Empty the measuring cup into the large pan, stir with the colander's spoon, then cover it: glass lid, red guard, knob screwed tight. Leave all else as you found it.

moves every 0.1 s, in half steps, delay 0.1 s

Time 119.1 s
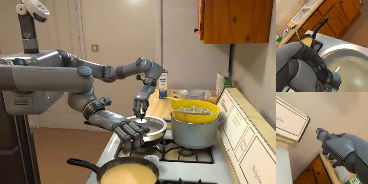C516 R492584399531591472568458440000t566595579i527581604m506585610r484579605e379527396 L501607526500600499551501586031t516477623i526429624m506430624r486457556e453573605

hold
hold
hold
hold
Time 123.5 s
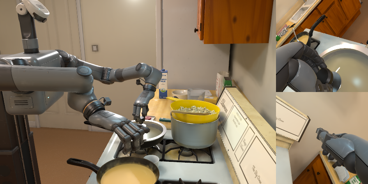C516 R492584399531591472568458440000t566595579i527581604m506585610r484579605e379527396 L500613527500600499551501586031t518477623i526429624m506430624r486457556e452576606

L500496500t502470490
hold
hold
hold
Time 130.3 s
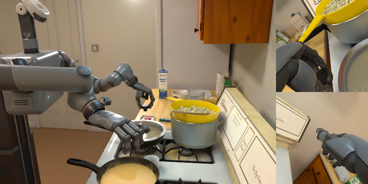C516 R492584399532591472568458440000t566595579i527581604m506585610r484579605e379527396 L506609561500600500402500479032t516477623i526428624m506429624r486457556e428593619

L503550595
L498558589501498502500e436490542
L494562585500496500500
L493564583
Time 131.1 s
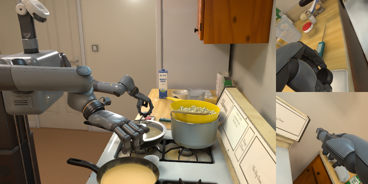C516 R492584399532591472568458440000t566595579i527581604m506585610r484579605e379527396 L505634597499600499403499476032t516477623i526428624m506429624r486457556e402591634

L499540514
L500530506
L498522501
L499514498
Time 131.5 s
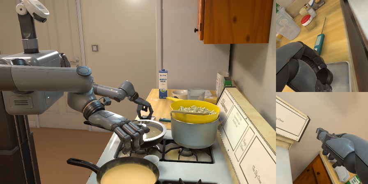C516 R492584399531591472568458440000t566595579i527581604m506585610r484579605e379527396 L505643600500600500403500475032t516477623i526428624m506429624r486457556e399592633

L499506498
L500502500
hold
hold
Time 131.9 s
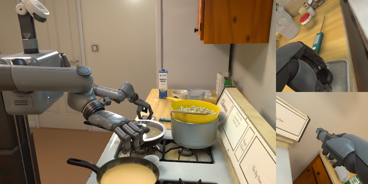C516 R492584399532591472568458440000t566595579i527581604m506585610r484579605e379527396 L505644600500600500403500475032t516477623i526428624m506429624r486457556e399593633

hold
hold
hold
hold
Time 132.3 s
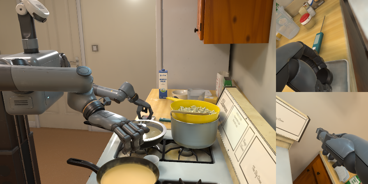C516 R492584399532591472568458440000t566595579i527581604m506585610r484579605e379527396 L505644600500600500403500475032t516477623i526428624m506429624r486457556e399593633

Lt503480495m500509497
hold
hold
hold
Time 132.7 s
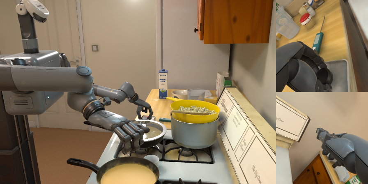C516 R492584399532591472568458440000t566595579i527581604m506585610r484579605e379527396 L505644600500600500403500475032t517477623i526428624m506429624r486457556e399593633

hold
hold
hold
Lt502483496i500509499m500508498
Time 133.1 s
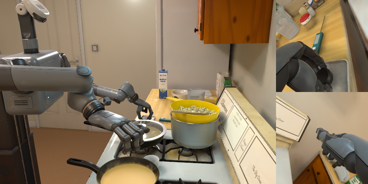C516 R492584399532591472568458440000t566595579i527581604m506585610r484579605e379527396 L505644600500600500403500475032t517477623i526428624m506429624r486457556e399593633

Lt501493498i500504499m500503499
Lt500501500i500499500m500499500
L500500500t500501500m500499500
Lt500501500i500498500m500498500
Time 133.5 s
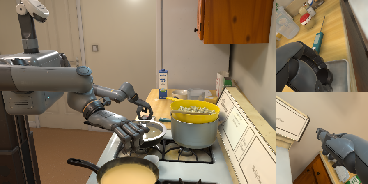C516 R492584399532591472568458440000t566595579i527581604m506585610r484579605e379527396 L505644600500600500403500475035t517479623i526427624m506428624r486457556e399593633

Lt500502500i500498500m500498500
Lt500505500i500495500m500495500r500500501
Lt500506500i501494500m500494500r500501505
Lt500504500i500497500m500496500r500503506
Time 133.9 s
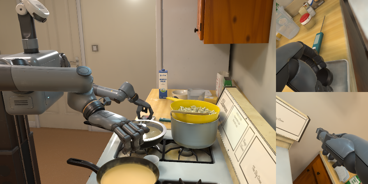C516 R492584399531591472568458440000t566595579i527581604m506585610r484579605e379527396 L505644600500600500403500475042t517482624i526424625m506424624r486457557e399593633

Lr500502507
Lr500501506
hold
hold
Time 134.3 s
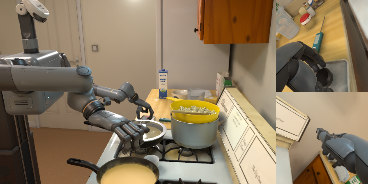C516 R492584399532591472568458440000t566595579i527581604m506585610r484579605e379527396 L505644600500600500403500475047t517485624i526422625m506422624r487459565e399593633

hold
L500498500
L500492500r500501501
L500486500
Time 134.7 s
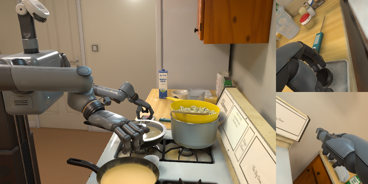C516 R492584399531591472568458440000t566595579i527581604m506585610r484579605e379527396 L505644600500600500403500475047t517485624i526422625m506422624r487459566e399593633

L501474502500504500500e503482513
L501464504500508500500
L502456509500518500500
L505454515500530500500
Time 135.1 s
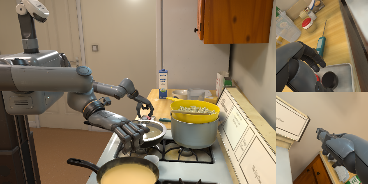C516 R492584399531591472568458440000t566595579i527581604m506585610r484579605e379527396 L505637601500600500402500480047t517485624i526422625m506422624r487460567e399590635

L510460523498546501500
L512468529498560501500
L512476535500568500500
L514482538500570500500
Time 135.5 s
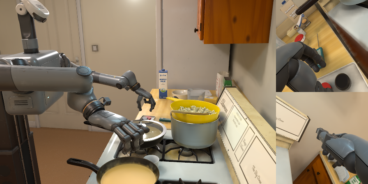C516 R492584399532591472568458440000t566595579i527581604m506585610r484579605e379527396 L507629606499600500402499519047t517485624i526422625m506422624r487460567e399578642

L516494537500566500500
L513508534499562498500
L508522525499554498500
L506530516500544500500
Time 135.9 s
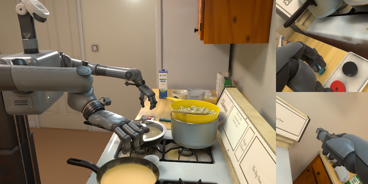C516 R492584399532591472568458440000t566595579i527581604m506585610r484579605e379527396 L510630614500600500422500563047t517485624i526422625m506422624r487460567e405568644

L502530509500532500500
L501522504500518500500
L500512500500508500500
hold
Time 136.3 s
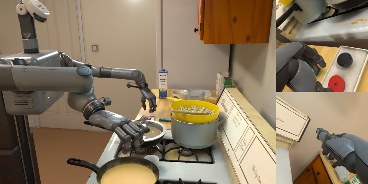C516 R492584399531591472568458440000t566595579i527581604m506585610r484579605e379527396 L511635615500600499436500577047t517485624i526422625m506422624r487460567e410573641

L498500501
hold
hold
hold
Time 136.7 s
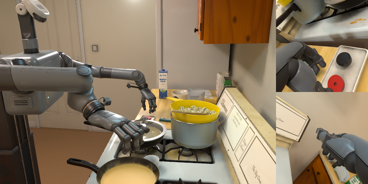C516 R492584399532591472568458440000t566595579i527581604m506585610r484579605e379527396 L511635615500600499437500578047t517485624i526422625m506422624r487460567e410573641

hold
L500500500
hold
hold
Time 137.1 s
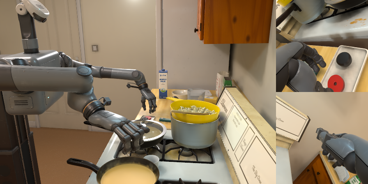C516 R492584399531591472568458440000t566595579i527581604m506585610r484579605e379527396 L511635615500600499437500577047t517485624i526422625m506422624r487460567e410573641

hold
hold
hold
hold
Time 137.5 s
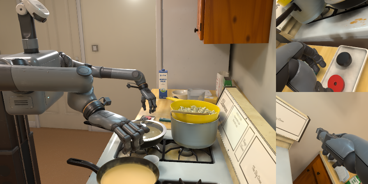C516 R492584399531591472568458440000t566595579i527581604m506585610r484579605e379527396 L511635615500600499437500577047t517485624i526422625m506422624r487460567e411573641

hold
hold
hold
hold
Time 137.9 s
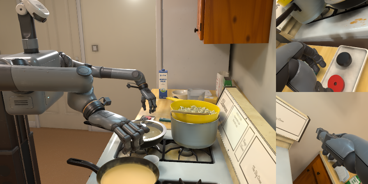C516 R492584399531591472568458440000t566595579i527581604m506585610r484579605e379527396 L511635615500600499437500577047t517485624i526422625m506422624r487460567e411573641

L498506501
L498514501
L496524501501500502500
L494528502
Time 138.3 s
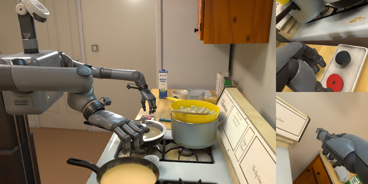C516 R492584399532591472568458440000t566595579i527581604m506585610r484579605e379527396 L510638616500600500437500577047t517485624i526422625m506422624r487460567e410574641

L496530501
L497526503
L498518501
L500510500
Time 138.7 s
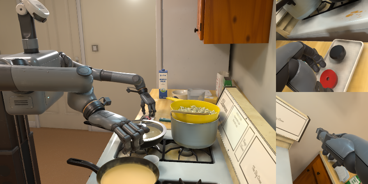C516 R492584399531591472568458440000t566595579i527581604m506585610r484579605e379527396 L510644616499600500437500578047t517485624i526422625m506422624r487460567e411576640

L500504500
hold
hold
hold
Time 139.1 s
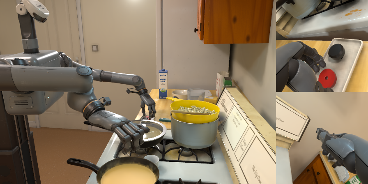C516 R492584399531591472568458440000t566595579i527581604m506585610r484579605e379527396 L510645616499600500437500578047t517485624i526422625m506422624r487460567e411577639

hold
hold
L500502500502500499500
L500506500
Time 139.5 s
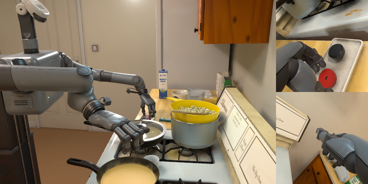C516 R492584399531591472568458440000t566595579i527581604m506585610r484579605e379527396 L510645616500600500437500577047t517485624i526422625m506422624r487460567e411577639

L499508498
L499510498
L500510500
L500508500
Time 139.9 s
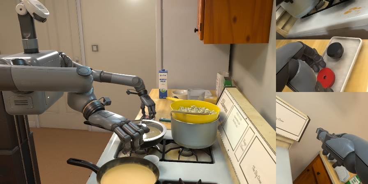C516 R492584399532591472568458440000t566595579i527581604m506585610r484579605e379527396 L509647616500600501437499577047t517485624i526422625m506422624r487460567e410578639

L500506500
hold
L500500500
hold
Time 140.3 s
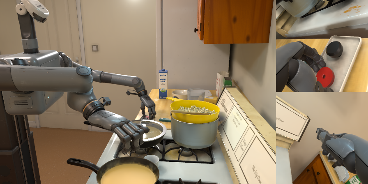C516 R492584399532591472568458440000t566595579i527581604m506585610r484579605e379527396 L510647616500600501437500577047t517485623i526422625m506422624r487460567e411578639

L500500500
hold
hold
hold
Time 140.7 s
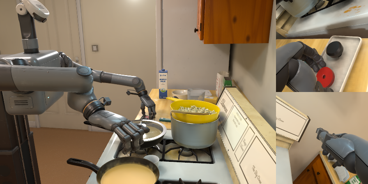C516 R492584399531591472568458440000t566595579i527581604m506585610r484579605e379527396 L510647616500600501437499577047t517485624i526422625m506422624r487460567e411578639

hold
hold
hold
L500500500499500498500t500495500i500504500m500504500
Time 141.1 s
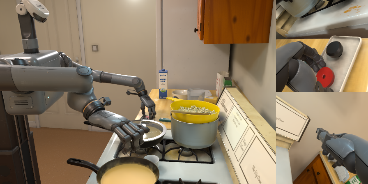C516 R492584399532591472568458440000t566595579i527581604m506585610r484579605e379527396 L510647616500600501437499577047t517485624i526422625m506422624r487460567e411578639

Li500505500m500505500
Lt500495500m500505500
L500500500t500496500i500504500m500504500
Lt500498500i500501500m500501500
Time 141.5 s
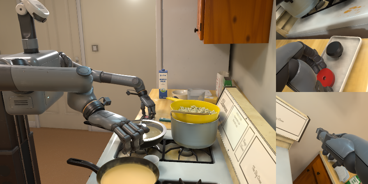C516 R492584399532591472568458440000t566595579i527581604m506585610r484579605e379527396 L510647616501600500437500577039t517482624i526426625m506426625r487460567e410578639

Lt500494499i500502500m500502499r500500498
Lt501491499i500503500m500503499r500500497
Lr500500497
Lt501490499i500506499m500505499r500500497
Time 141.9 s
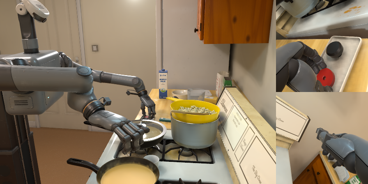C516 R492584399531591472568458440000t566595579i527581604m506585610r484579605e379527396 L510647616501600500437500577037t517480624i526426625m506427624r487460565e410578639

Lr500500497
Lm500506499r500500497
Lr500500497
hold
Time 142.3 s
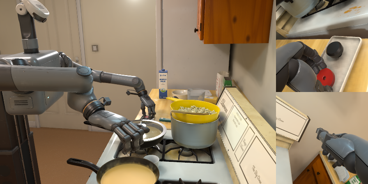C516 R492584399532591472568458440000t566595579i527581604m506585610r484579605e379527396 L510647616501600500437500577037t517480624i526427625m506427625r487460561e410578639

Lm500505499r500499497
L500498500
L500492500
L500484500r500499499
